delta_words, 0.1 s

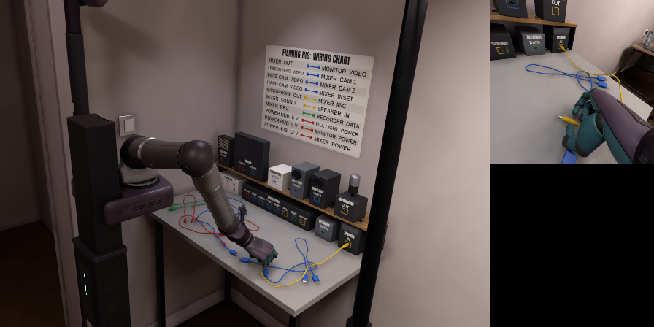R 105 847 1301, 8 91 40, 98 0 -20, 10, tips 17 29 106, 17 65 108, 6 43 74, -10 40 66, -22 39 59. Base. Camera 858, 2 34 94, 100 -5 0

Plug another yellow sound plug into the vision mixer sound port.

R right 1 down 12 away 2 tipaway 0 open 1t500500500i500501500m500500500r500500500l500500499 B500500500
